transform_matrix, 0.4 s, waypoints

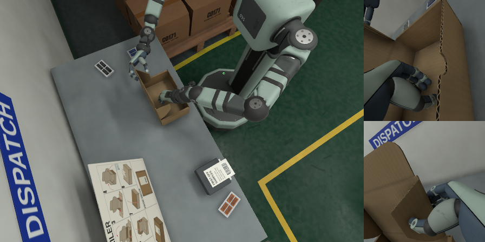R 620 -34 161, 6 96 -26, 100 -6 0, 33, tips 13 19 104, 18 64 105, 3 65 105, -10 65 102. L 543 63 15, 1 -2 -100, -67 74 -2, 19, tips 13 -24 104, 18 -56 106, 3 -56 105, -11 -56 102. Base. Camera 691 458 977, -16 -26 -95, -89 45 3
right matrix: 0.013 0.998 0.058 0.620 0.260 -0.060 0.964 -0.034 0.966 0.003 -0.260 0.161; gripper: 0.033; thumb: 0.013 0.019 0.104; index: 0.018 0.064 0.105; middle: 0.003 0.065 0.105; ring: -0.010 0.065 0.102
left matrix: -0.742 -0.670 0.007 0.543 -0.670 0.742 -0.016 0.063 0.006 -0.017 -1.000 0.015; gripper: 0.019; thumb: 0.013 -0.024 0.104; index: 0.018 -0.056 0.106; middle: 0.003 -0.056 0.105; ring: -0.011 -0.056 0.102
base: 0.000 0.000 0.000

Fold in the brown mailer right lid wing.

right matrix: -0.002 0.999 -0.033 0.626 0.245 0.032 0.969 -0.020 0.970 -0.006 -0.245 0.159; gripper: 0.000; thumb: 0.015 0.043 0.098; index: 0.017 0.044 0.100; middle: 0.003 0.051 0.103; ring: -0.010 0.057 0.102
left matrix: -0.742 -0.670 -0.001 0.539 -0.670 0.742 -0.014 0.066 0.010 -0.010 -1.000 0.003; gripper: 0.031; thumb: 0.014 -0.012 0.106
